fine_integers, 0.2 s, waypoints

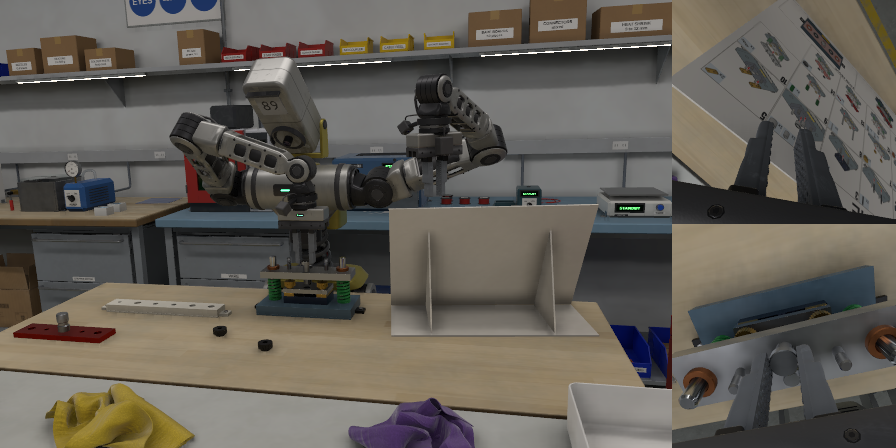R 307 90 132, 0 0 -100, 2 -100 0, 22. L 333 395 296, 0 0 -100, -66 75 0, 19. Base. Camera 1564 522 467, -95 -27 -19, -26 96 -4
30689,9012,13217,-31395,-274,29,2203,33348,39500,29592,-11017,29377,46,1937,0,0,0

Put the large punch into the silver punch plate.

30688,9012,12717,-31392,-272,10,0,33347,39500,29592,-11019,29379,47,1937,-5,-1,-3
